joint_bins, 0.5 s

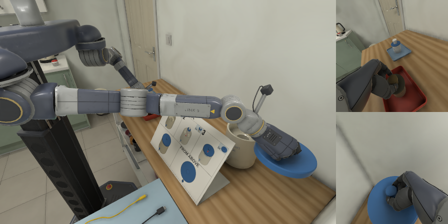R joints -25 76 66 33 -71 -36 69, 826 -116 285, 56 41 -72, 59 -81 0, 9, tips 15 30 123, 15 65 125, 6 44 63, -10 42 56, -22 41 51. L joints 95 71 -138 116 19 -97 173, 245 462 93, 25 22 -94, 50 -86 -7, 8, tips 16 -32 123, 15 -64 124, 7 -45 62, -10 -43 56, -22 -42 51. Torso joints 653. Base. Camera 499 -521 678, -10 83 -55, 100 9 -3

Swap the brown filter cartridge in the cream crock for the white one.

128 128 128 128 128 128 128 0 128 128 128 128 128 128 128 128 128 128 128 128 128 128 128 132 125 130 128 124 126 123 37 124 159 142 120 91 147 128 128 128 128 128 128 128 128 128 128 128 128 128
